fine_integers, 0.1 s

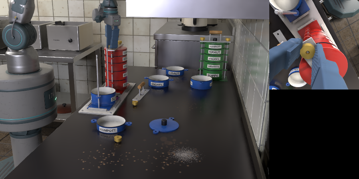R 472 1 238, -4 5 -100, -60 80 7, 23. Base. Camera 770 -1426 505, -12 94 -32, 99 13 0
47226,64,23845,9785,-29566,-979,2300,0,0,0

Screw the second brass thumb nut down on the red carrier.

47166,342,23837,8361,-30022,-1002,3313,-2,25,2
